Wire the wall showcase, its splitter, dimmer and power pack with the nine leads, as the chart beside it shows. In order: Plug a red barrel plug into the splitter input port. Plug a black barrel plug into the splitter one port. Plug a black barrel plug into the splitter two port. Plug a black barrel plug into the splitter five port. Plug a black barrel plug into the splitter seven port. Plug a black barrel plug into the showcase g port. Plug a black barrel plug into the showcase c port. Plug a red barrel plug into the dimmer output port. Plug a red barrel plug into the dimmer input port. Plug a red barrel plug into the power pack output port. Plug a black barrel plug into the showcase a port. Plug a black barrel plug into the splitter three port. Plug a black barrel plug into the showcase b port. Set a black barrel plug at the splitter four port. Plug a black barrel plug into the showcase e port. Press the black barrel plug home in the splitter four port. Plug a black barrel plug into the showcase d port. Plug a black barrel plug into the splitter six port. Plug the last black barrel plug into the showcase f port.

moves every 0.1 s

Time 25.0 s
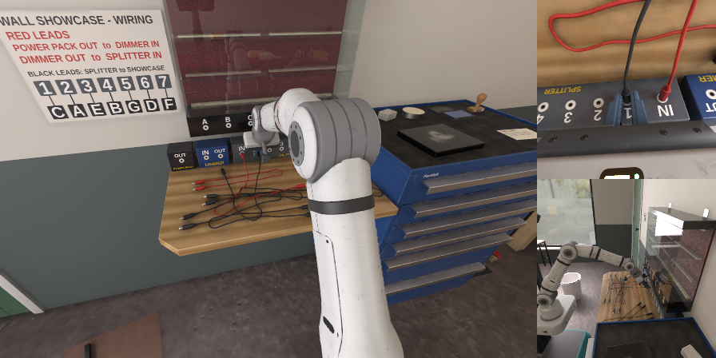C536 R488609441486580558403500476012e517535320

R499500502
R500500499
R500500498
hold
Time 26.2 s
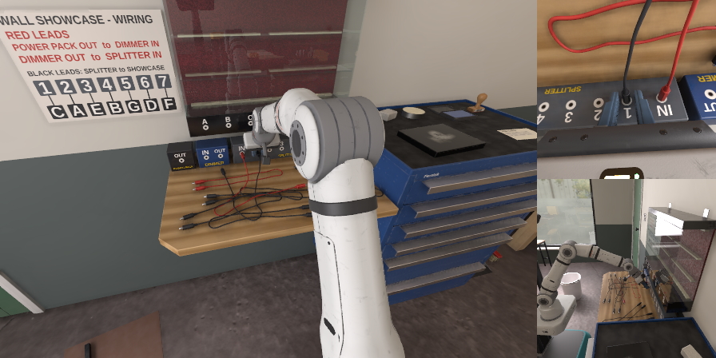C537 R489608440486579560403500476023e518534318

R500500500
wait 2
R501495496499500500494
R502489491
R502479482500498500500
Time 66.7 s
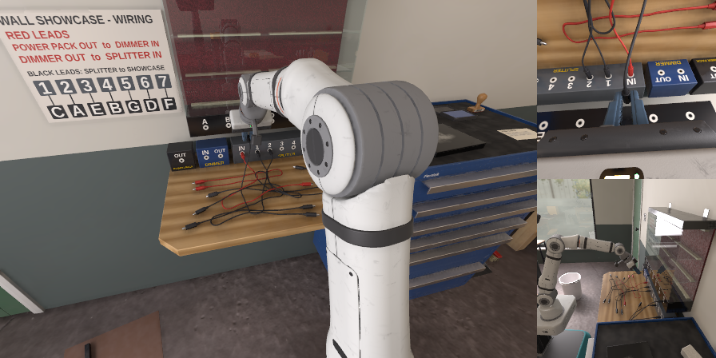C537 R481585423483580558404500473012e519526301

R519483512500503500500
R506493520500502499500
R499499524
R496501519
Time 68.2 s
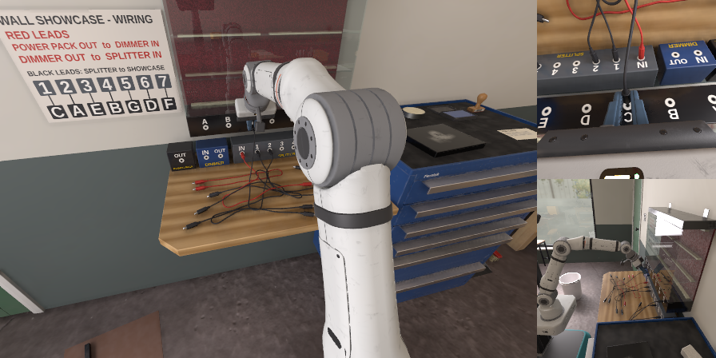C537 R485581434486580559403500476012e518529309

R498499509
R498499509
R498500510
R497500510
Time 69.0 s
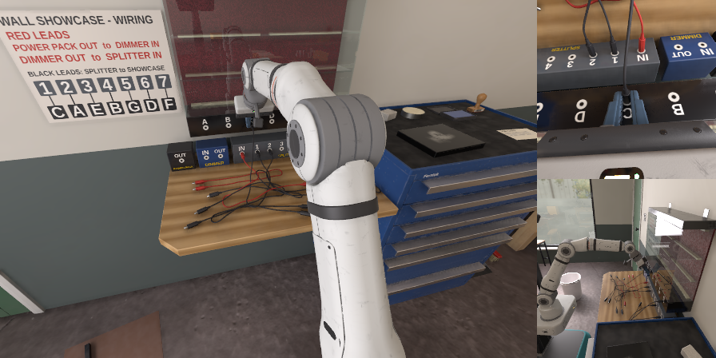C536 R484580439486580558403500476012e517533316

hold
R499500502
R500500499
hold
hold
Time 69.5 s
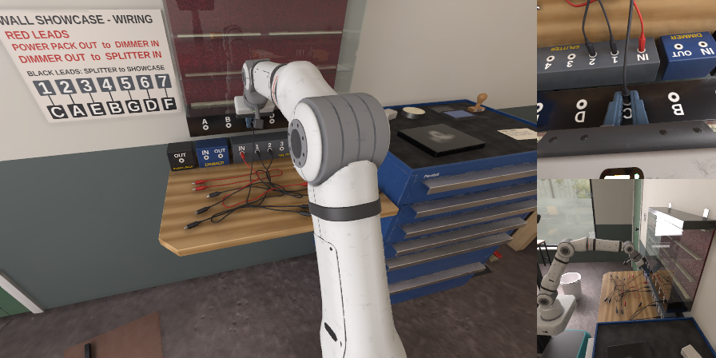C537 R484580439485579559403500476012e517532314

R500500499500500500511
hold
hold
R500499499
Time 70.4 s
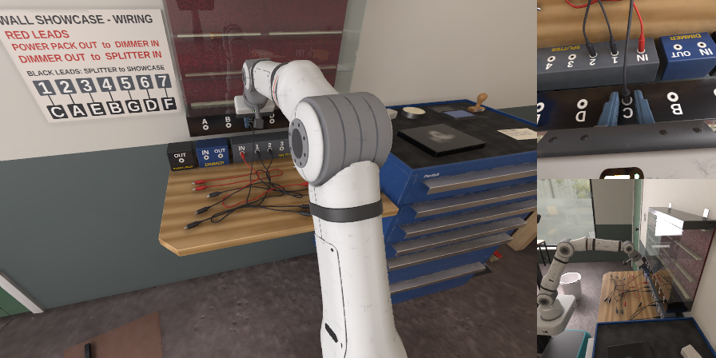C537 R484580438486579559403500476023e517532313

R505480481500502500500
R509476471500506500500
R514480461499514500500
R518488455499523499500
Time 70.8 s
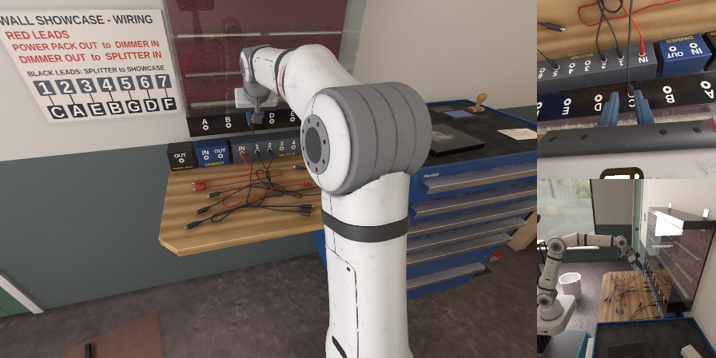C537 R487572428491579560401500485023e519526303

R524500455499532499500
R532508458499537500500
R541516467499540500500
R547522477498541500500
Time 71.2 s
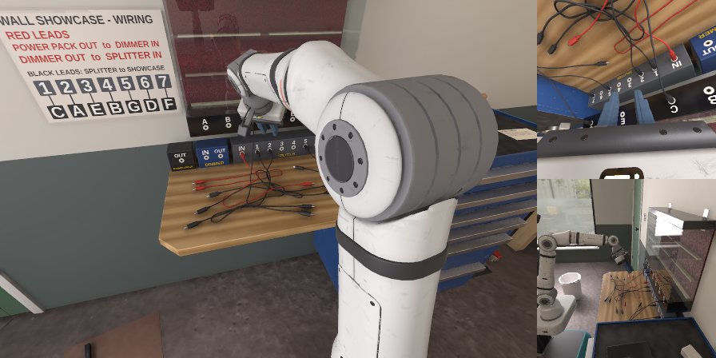C536 R499574411519580557405499533023e521522291

R551528488498541500500
R553534495499541500500
R547540498499541500500
R539544497499541500500
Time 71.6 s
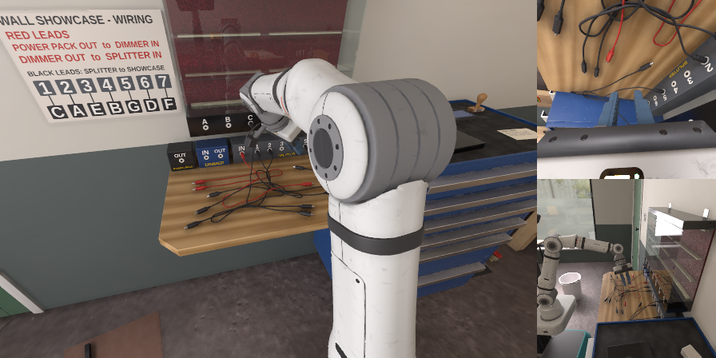C537 R521589407547582533444499583023e520524298

R527545496499538500500
R518543495499534500500
R510535495500526500500
R505526497500519500500
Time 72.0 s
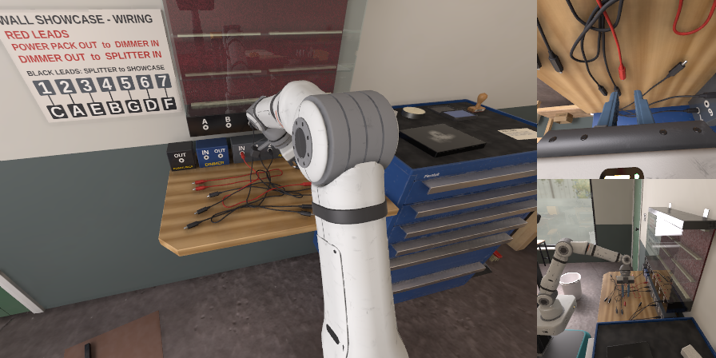C537 R528604406556582511480500598023e518531312

R502514497500510500500
R500507499500504500500
hold
hold
hold
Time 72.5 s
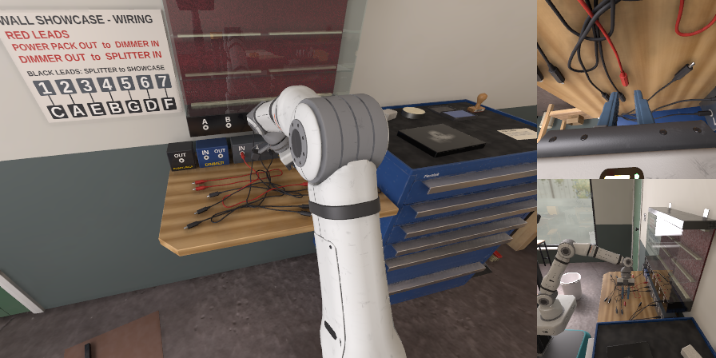C537 R528608405557582506490500599023e517533315

hold
R501504500500499500494
R503509499500497500500
R505516498500494500500
R505519498500493500500
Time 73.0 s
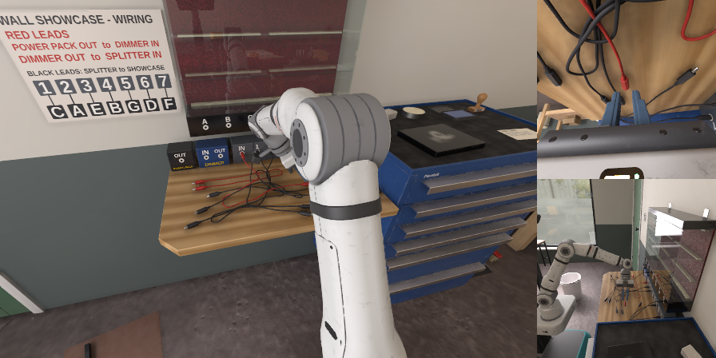C537 R529611405557582508487500599017e518532315

R503519499500495500500
R501516500
R500509500
R500504500
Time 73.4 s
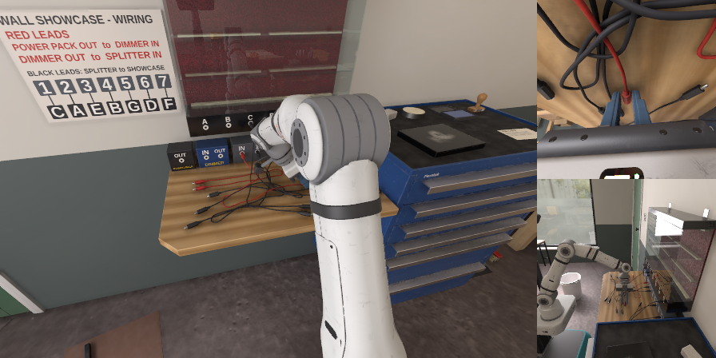C537 R530618405556582511481500598017e518533315

hold
hold
R500502500500500501483
hold
hold
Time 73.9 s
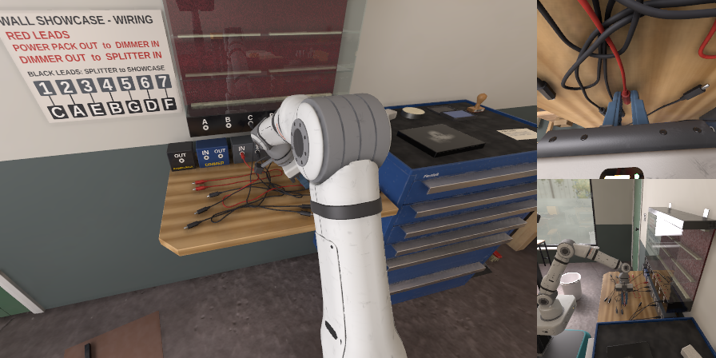C536 R530618405556582511481499598012e518533316

R500502502500500500500
hold
hold
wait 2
R500495500
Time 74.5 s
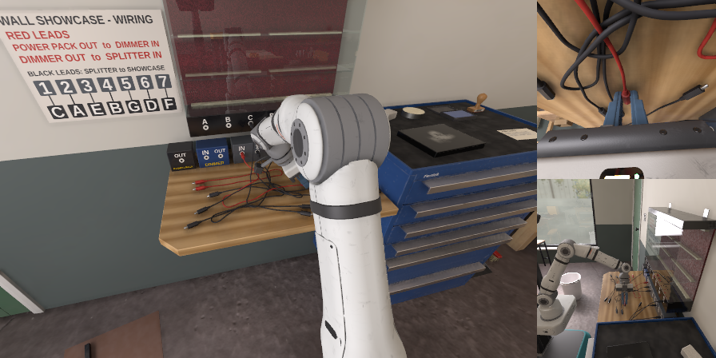C536 R530618405556582511481500598011e518533316

R499487500
R496473498500496500500
R491464496500491500500
R482462492500482499500
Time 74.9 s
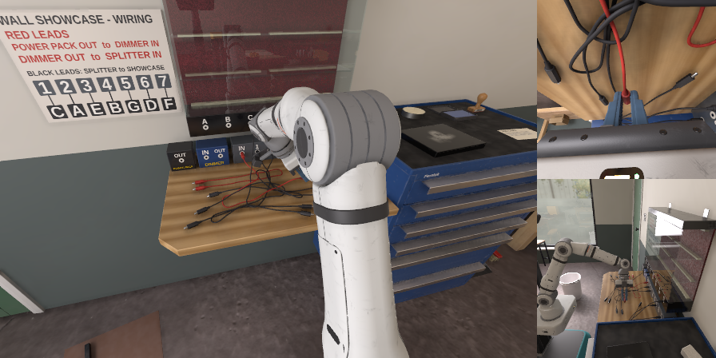C537 R528609404555582514476499597011e518530310

R472467488500474499500
R460474486501466499500
R450479486501462499500
R441486487501460499500
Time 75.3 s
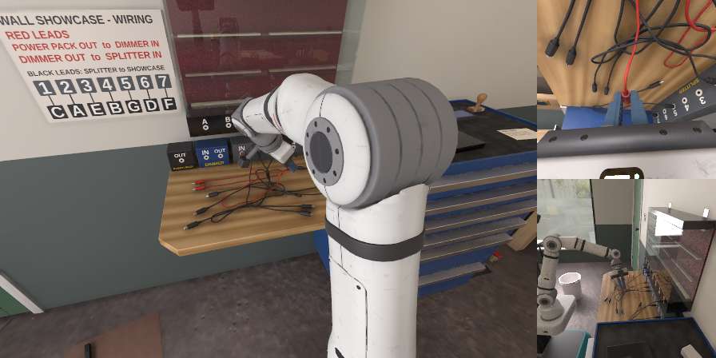C537 R513597399545581538437499577011e519523294

R435492488501460499500
R432498491501460500500
R431501497501461500500
R434506510501463500500
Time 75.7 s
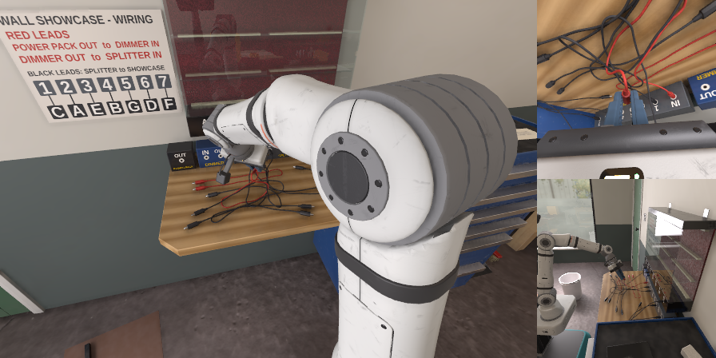C536 R486595396520579558405500532011e519521285

R438510523500465500500
R448514538500469501500
R458516546501474501500
R470519549501481501500
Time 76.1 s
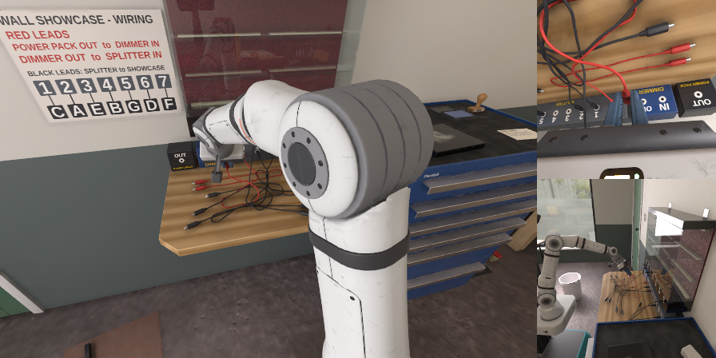C537 R464600408494579561401501489011e513525296

R478520546501487501500
R486520537501493501500
R492517527
R497511516
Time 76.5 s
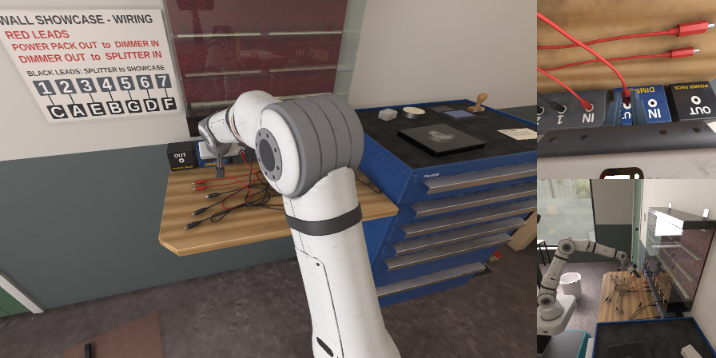C537 R458607422486578561403501476011e507532309

R499505508
R500501502
hold
hold
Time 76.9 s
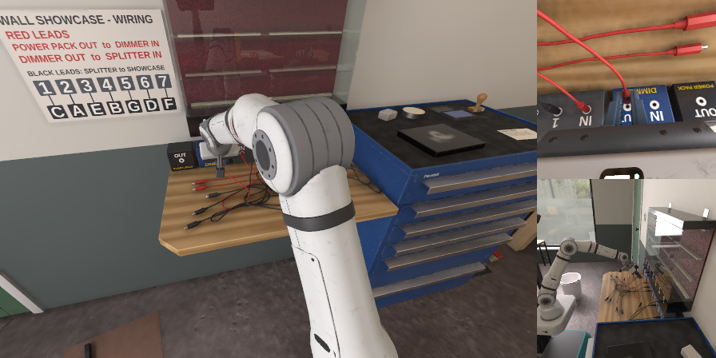C537 R457609425486578561403500477011e507533311

hold
hold
hold
R499500504
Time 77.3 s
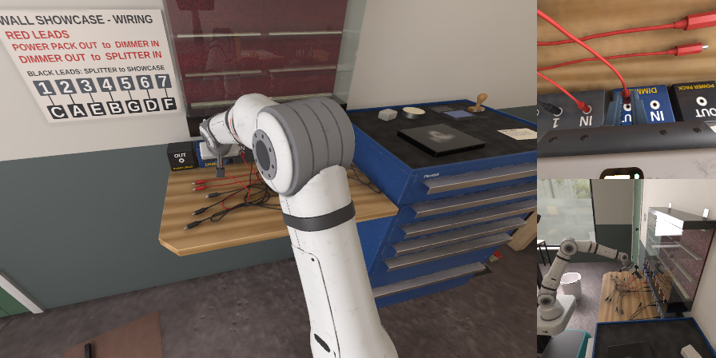C537 R457609425486578561403500477011e507533311

R498500508
R498500511
R498500510
R497499510
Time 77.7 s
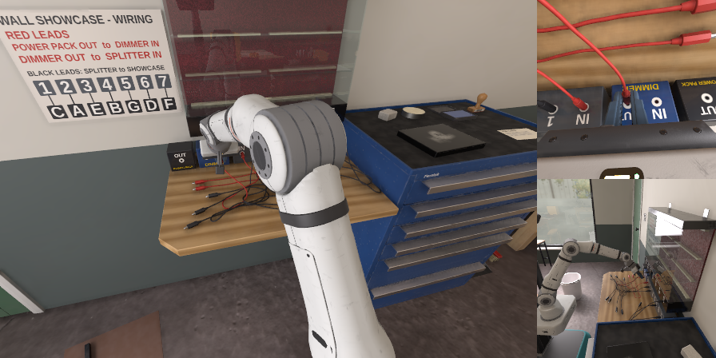C537 R456609429486578561403500477011e505535314

R497499509
R498500509
R497500510
R497500510
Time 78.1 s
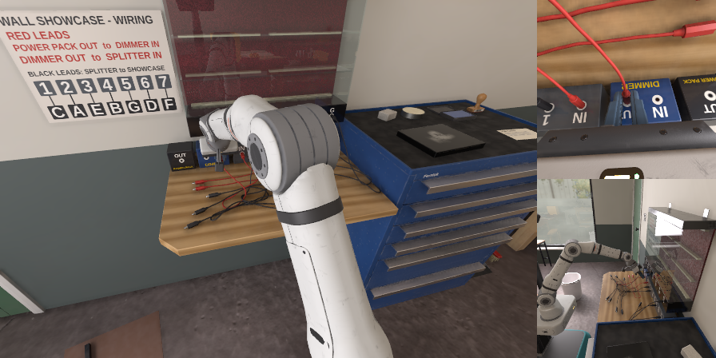C536 R456609432486579560403500477011e504536317

hold
R498500505
hold
hold
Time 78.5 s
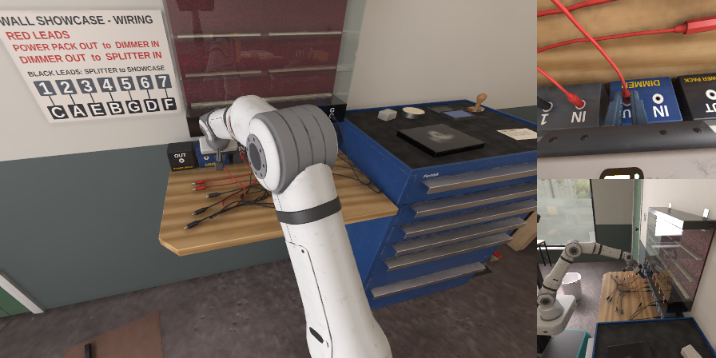C536 R455609433486579560403500477011e504537318

hold
hold
hold
hold
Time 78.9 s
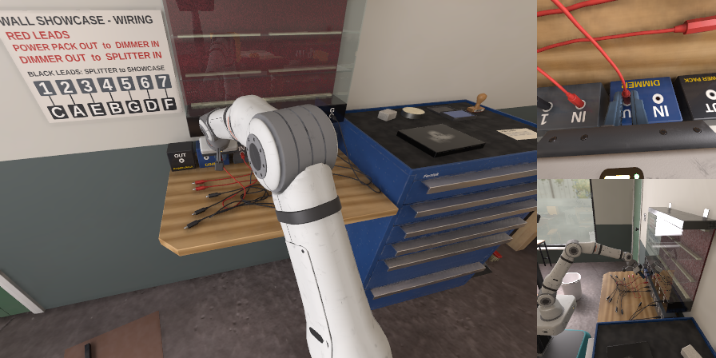C536 R455609433486579560403500477011e504537318

hold
hold
hold
hold
